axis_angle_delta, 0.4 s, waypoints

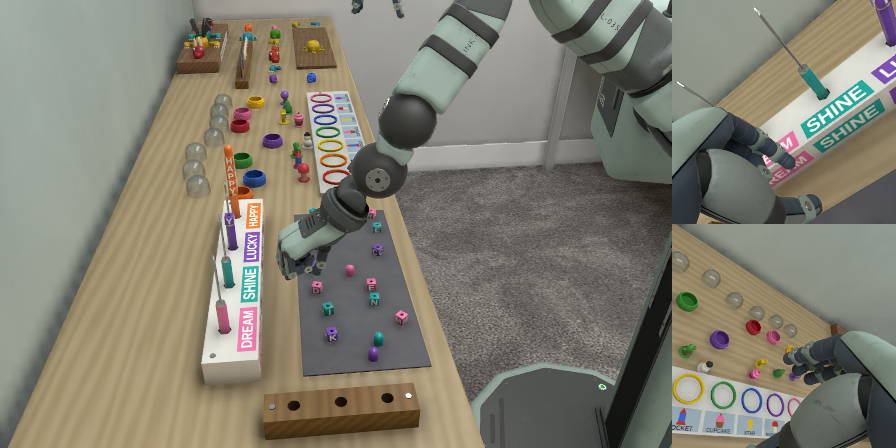R 546 -265 330, 0 0 -100, 97 -26 0, 81, tips 13 -10 103, 18 89 104, 3 90 105, -11 90 102. L 555 314 97, 7 -15 -99, -90 -44 0, 16, tips 13 -20 105, 12 -60 106, 6 -37 62, -8 -33 55. Base. Camera 361 940 600, 19 -82 -54, -98 -22 -1

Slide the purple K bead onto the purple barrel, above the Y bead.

right position: 0.0 0.0 0.0; rotation: -0.91 -0.39 -0.12 0.1
left position: -5.5 3.6 -5.7; rotation: 0.36 0.32 0.87 2.7; gripper: 1.6; thumb: 0.0 0.0 0.0; index: 0.0 0.0 0.0; middle: 0.0 0.0 0.0; ring: 0.0 0.0 -0.1
base: 0.0 0.0 0.0
